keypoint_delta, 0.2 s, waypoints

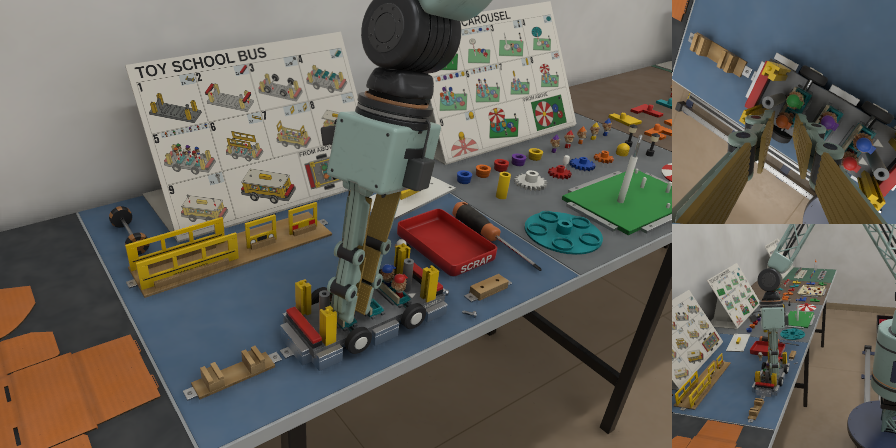R 30 506 613, -17 96 -22, 57 28 77, 27. Base. Camera 579, 1 54 84, 100 -2 0

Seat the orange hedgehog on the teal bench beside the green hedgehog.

R499500500499498497504501504 B500500500
